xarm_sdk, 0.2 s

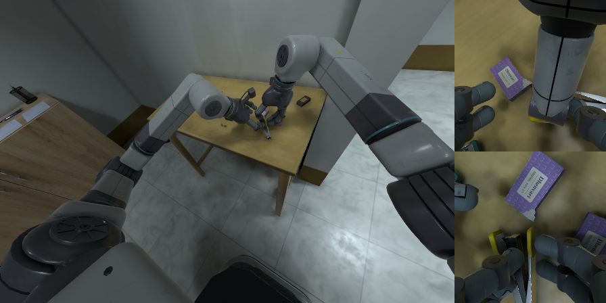R 678 222 28, -8 29 -95, 60 -75 -28, 9, tips 0 -14 145, 12 12 146, -12 12 146. L 667 258 47, 62 -24 -74, -60 -76 -25, 60, tips 0 39 145, 12 -37 147, -12 -39 147. Camera 291 51 452, 39 45 -80, 51 -83 -23
right.set_servo_cartesian([678.1, 221.9, 27.9, -163.6, -6.4, 36.6])
right.set_gripper_position(61)
right.move_thumb(0.0, -14.3, 144.7)
right.move_index(11.5, 12.0, 146.3)
right.move_middle(-11.5, 11.8, 146.2)
left.set_servo_cartesian([667.4, 258.3, 46.7, -161.2, -38.2, -50.1])
left.set_gripper_position(402)
left.move_thumb(0.0, 38.6, 145.2)
left.move_index(11.5, -37.5, 146.6)
left.move_middle(-11.5, -38.6, 146.8)

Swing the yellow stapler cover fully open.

right.set_servo_cartesian([678.2, 221.6, 20.4, -164.2, -6.2, 36.5])
right.set_gripper_position(19)
right.move_thumb(0.0, -10.4, 143.6)
right.move_index(11.5, 9.8, 145.6)
right.move_middle(-11.5, 9.7, 145.6)
left.set_servo_cartesian([670.6, 257.1, 44.3, -161.2, -38.3, -50.1])
left.move_thumb(0.0, 39.1, 145.8)
left.move_index(11.5, -37.8, 146.7)
left.move_middle(-11.5, -39.1, 146.9)
